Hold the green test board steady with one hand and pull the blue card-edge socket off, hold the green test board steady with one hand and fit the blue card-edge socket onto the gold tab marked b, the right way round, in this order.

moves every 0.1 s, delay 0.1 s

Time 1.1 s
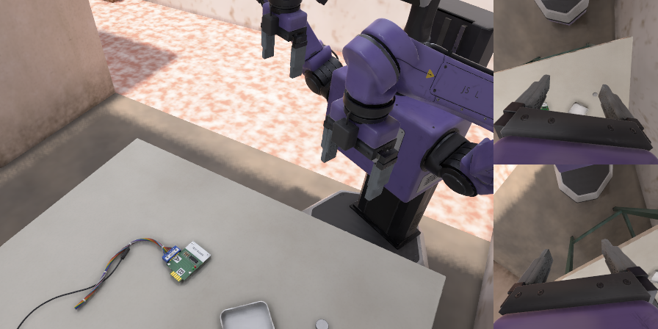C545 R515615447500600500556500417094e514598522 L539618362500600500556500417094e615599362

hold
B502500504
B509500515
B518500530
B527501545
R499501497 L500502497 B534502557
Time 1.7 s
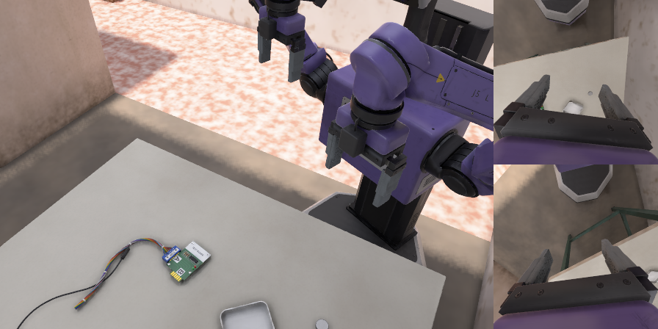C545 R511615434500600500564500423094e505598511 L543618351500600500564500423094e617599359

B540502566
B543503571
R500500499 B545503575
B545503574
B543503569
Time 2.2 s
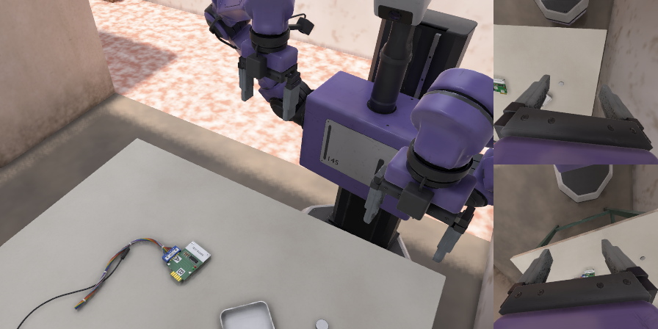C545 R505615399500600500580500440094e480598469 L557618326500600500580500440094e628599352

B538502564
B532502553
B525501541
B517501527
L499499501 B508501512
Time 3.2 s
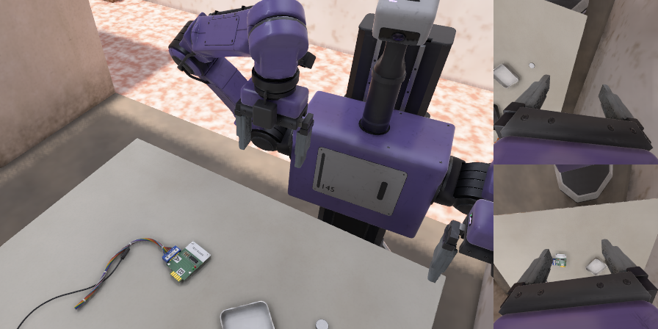C545 R507615372500600500590500456094e469598437 L570618310500600500590500456094e635599348

hold
R493504498500495500465 L488503507497512502473 B500500500
R486509495500490500500 L476508513493525504500
R478514492500484500500 L463513521490538505500e501517479
R474517491500481500500 L456515525487546506500e498520475
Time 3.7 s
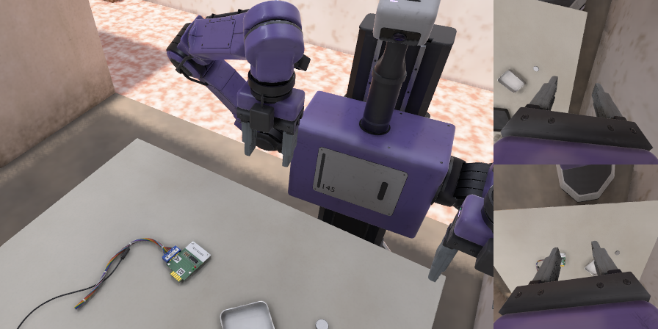C545 R503617371500600500594500466059e466600435 L563620314496600493575499434067e636601345

R472518491500479500500 L453515529484550505500e493521474
R472519490500478500500 L452515530482552505500e488521475
R471519490500478500500e482519496 L451515531481552503500e482520477
R471519490500478500500e485517498 L451516531479552501500e477520479
R472520490500479500500e487515500 L451517532478551499500e472519480
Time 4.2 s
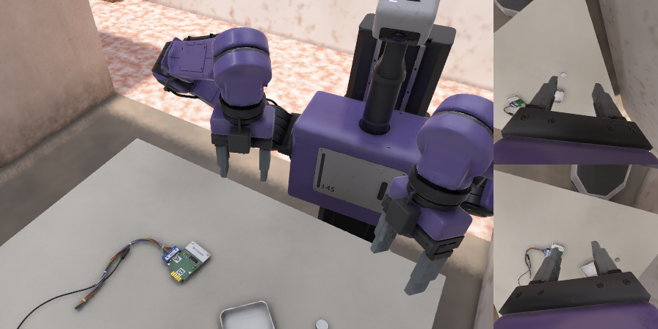C545 R491625367500600500600500495059e458608433 L544627325482595476515479403067e631609336

R472520490500479500500e487515500 L452517533476550497500e468519482
R472520490500479500500e487515500 L452517532475549496500e463518484
R472521491500479501500e488515500 L452517532474549494500e459519487
R472521491500479501500e489515500 L451517532472548492500e455519490
R473521491500479500500e489515501 L451518532471547491500e452520493
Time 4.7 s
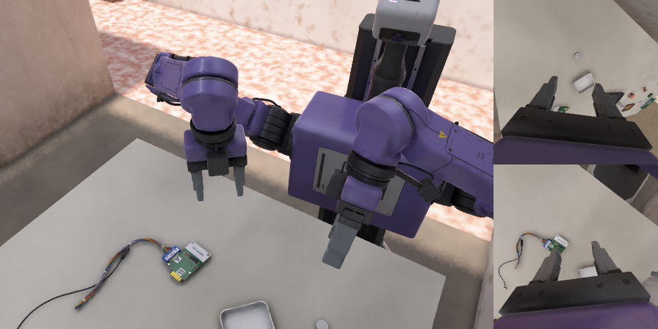C545 R481633363500600500597500524059e453614433 L524633337469586461452450428067e616616330

R473521490500479500500e490514500 L450518531469545489500e449521497
R473521490500480500500e490514500 L450519530468543488500e447523500
R473522490500480500500e490515500 L449518529466542486500e446524505
R473522491499480500500e490517499 L449519528465541485500e445526508
R473522491499480500500e490517499 L448519527464539484500e446527513
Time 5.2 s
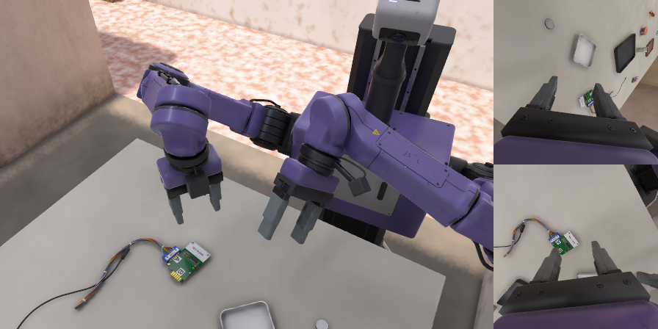C545 R470641359501600500587499550059e449620432 L504641348457573447417445493067e595624330

R473522491499480501500e491516499 L447519526463537482500e447529516
R473523491500480501500 L445519524461535481500e448529521
R474523491500480501500 L445520523461533480500e451529524
R476521492500482500500 L448519520463529481500e459525524
R479518493500484500500 L454516517467525483500e467519523
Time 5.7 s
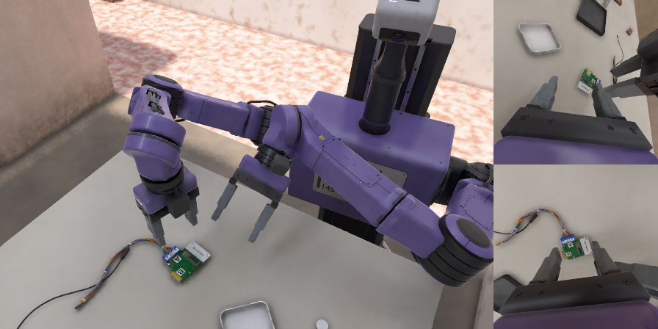C545 R461649355500600500572500569059e446627431 L485647356448559437415476548067e575635337

R485513495500489500500 L466512511475518487500e478513517
R491508496500493500500 L478507507483511492500e487508511
R496504498 L489504503491506496500
hold
hold
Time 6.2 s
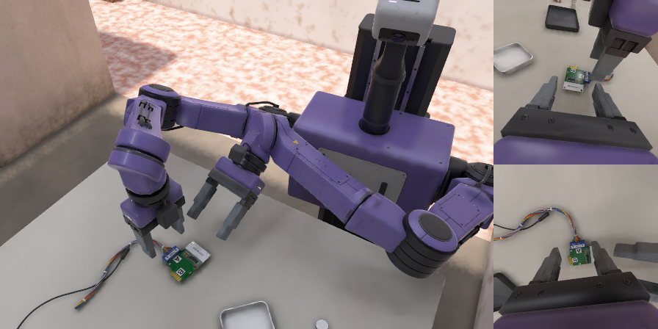C545 R457653354500600500565499576059e444630430 L476650360444550434423500564067e569639342

hold
hold
R500506500499500501483 L498506496500500500493
R501513501 L495512493
R501519501 L492518490
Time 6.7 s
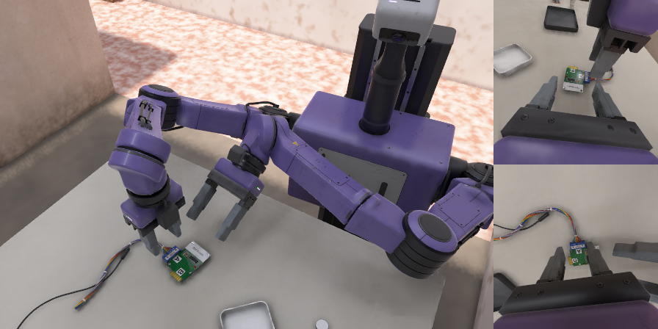C545 R457655354500600500565501576042e444631430 L475653358444550434424500565060e569639342

R501521502 L491521489e501512495
R501520501 L493520491500501500500e501512495
R501517501 L495518493e500512496
R500514501 L497514496
R500510500 L498511497
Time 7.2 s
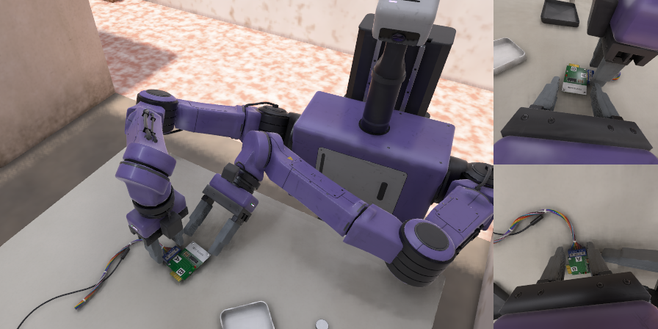C545 R457662354500600499565501576042e442635432 L472660355444550434424500565060e569643340

R500507500 L499508498
R500504500 L499505499
hold
hold
hold
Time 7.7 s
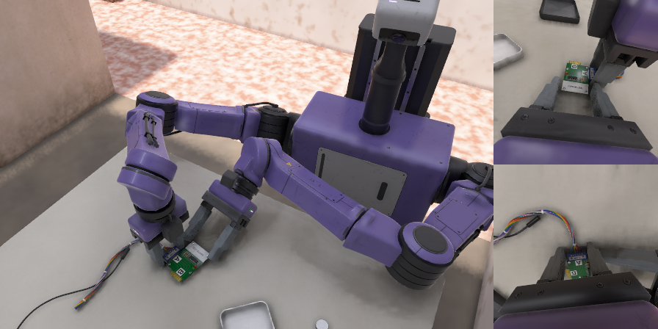C545 R457664354500600499565501576042e442636432 L472661355444550434424500565060e569644340

R500500500500501500460 L499500499
R500500500500501500460 L499501499
R500500500500500500466
R500500500500500500500 L499501499
hold
L499501499500499500460
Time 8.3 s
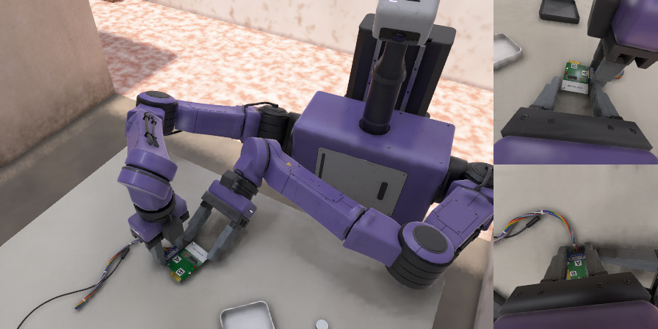C545 R457664354499600499565501576035e442636432 L472661355444550434424500565060e569644340

L499501499500499500460
L499501499500500500460
L499501499500500500490
L499501499500500500490
L499501499500500500490
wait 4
R499500501
R498500503
R496500504
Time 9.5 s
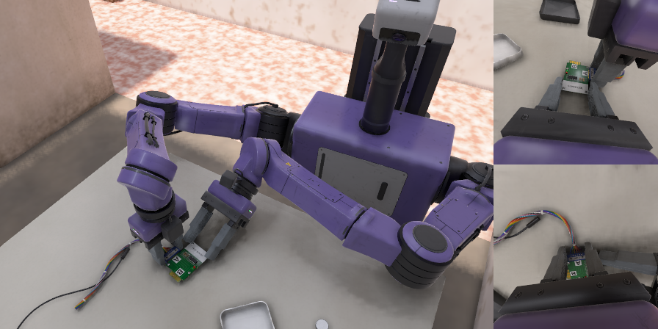C545 R457664355500600499565501576035e442636433 L471661355444550434424500565050e569644340

R494500506 L500501499
R492500507
R491500507
R490500508
R489500508
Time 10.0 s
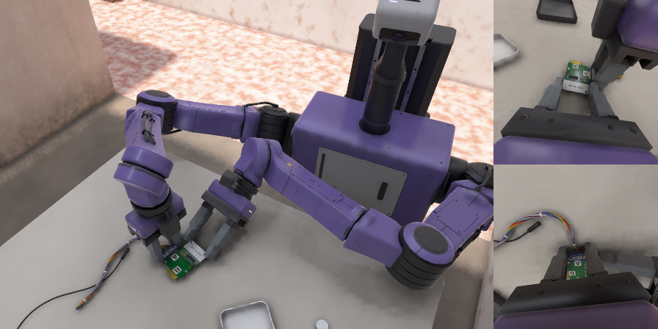C545 R455664357501600499565501576035e441637435 L471661355442550435425499566048e569644340

hold
L501501497500498500460
L501501497500499500460
L500501498500499500479
hold
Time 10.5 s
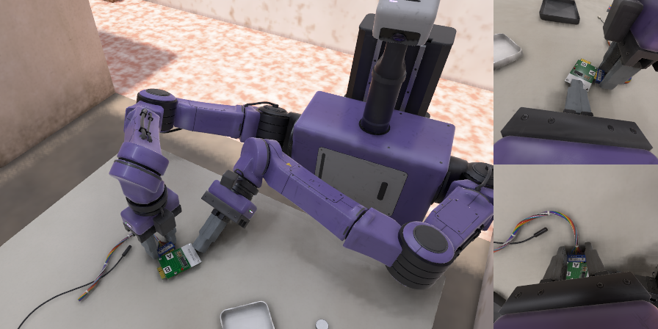C545 R453664358500600499565501576036e441637436 L472661355444550434424500565000e569644340

L500500500
hold
hold
hold
hold
L501499501500506500525
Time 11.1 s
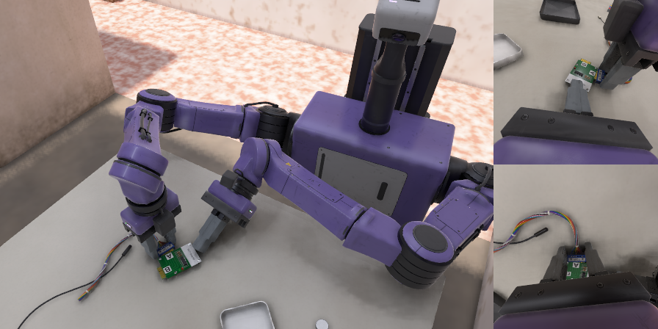C545 R453664358500600499565501576036e441637436 L472661355444550434424500565000e569644340

L502499502500511500540
L502499501500517500540e518509480
L501499500500519500522
L498499499500520500500
L497499499500518500500
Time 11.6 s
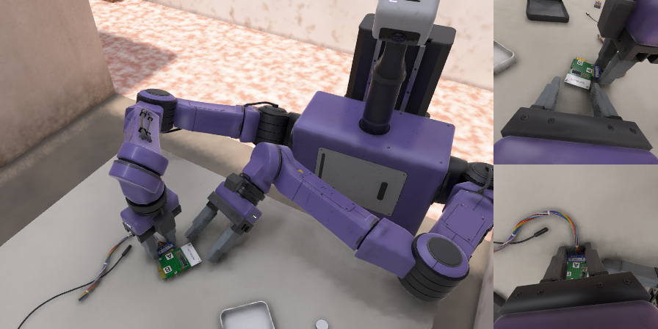C545 R453664358500600499565501576036e441637436 L472661355432550446438500578058e575646334

L496499498500513500500
L495500497500508500500
L493500496500505500500e500506499
L490500494
L488500493
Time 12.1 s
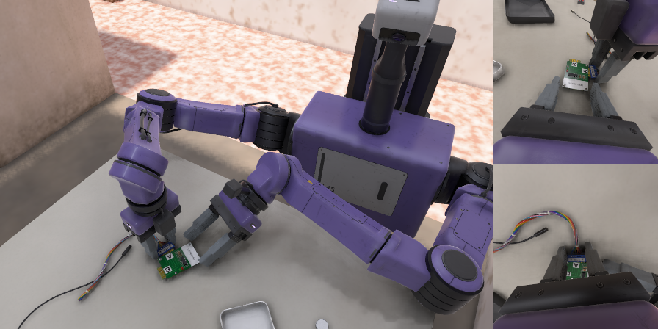C545 R453664358500600499565501576036e441637436 L469661354426550455448500586058e578649331

L488501492
L489501494
L491501495
L494500497
L496500498
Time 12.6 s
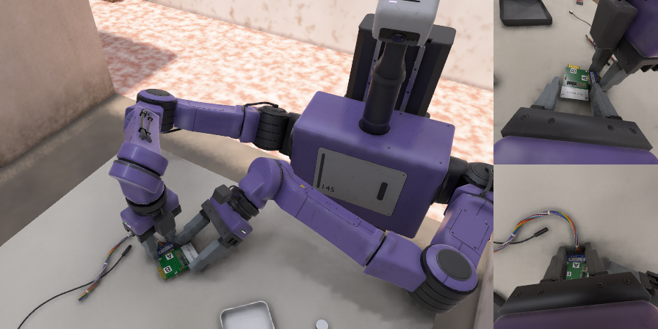C545 R453664358500600499565501576036e441637436 L465661351426550456449500586058e577649332

hold
hold
hold
L500500500500500500460
L500500500500500500460
L500500500500500500460
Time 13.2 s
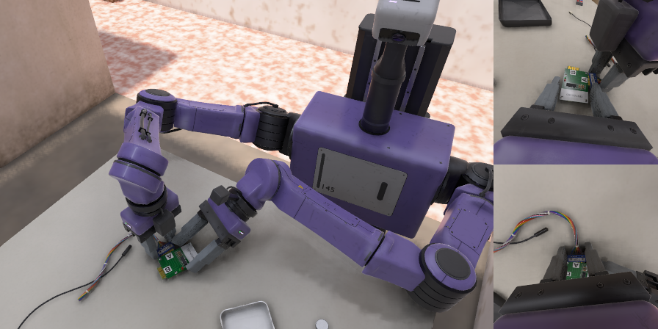C545 R453664358500600499565501576036e441637436 L465661351426550456449500586050e576649332

L500500500500500500490
R500500500500500500510 L500500500500500500490
R500500500500500500506 L500500500500500500490
hold
hold
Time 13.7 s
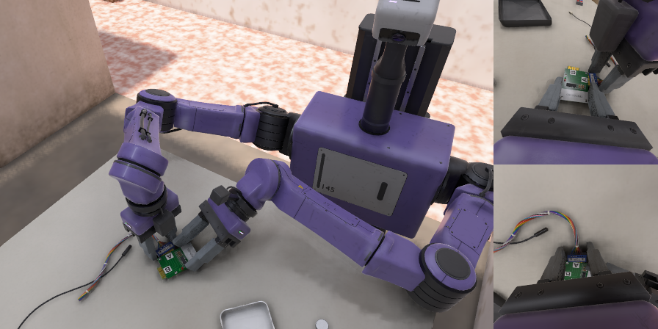C545 R453664358500600499565501576042e441637436 L465661351426550456449500586050e576649333

R501500500500501500500
R501500500500506500500
R502500500500512500500
R502500500500514500500
R502499500500513499500
R501499500500509499500
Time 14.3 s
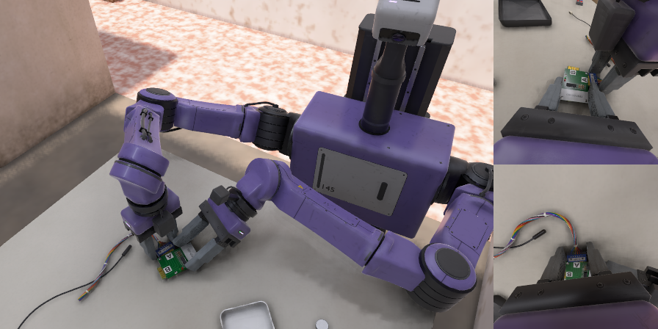C545 R453664358500600500573501568042e441636436 L465661351426550456449500586050e576649333

hold
hold
hold
hold
R501500500500500500460
R501500500500500500460
